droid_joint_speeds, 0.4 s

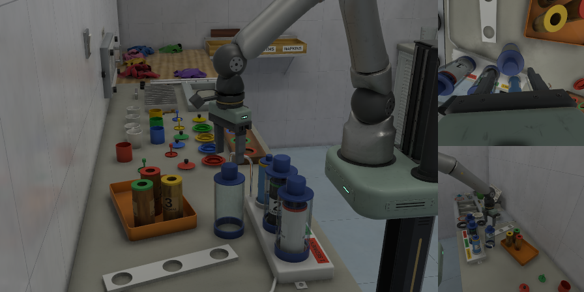R joints -34 18 -17 111 6 52 -13, 467 157 217, 0 0 -100, 46 -89 0, 71. Torso joints 580. Base. Camera 635 1209 660, -12 -92 -37, -99 13 0

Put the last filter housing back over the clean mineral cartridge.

[0.01, 0.05, 0.01, 0.01, 0.01, -0.05, -0.02, 0.36, 0.000, 0.000, 0.000, 0.000]
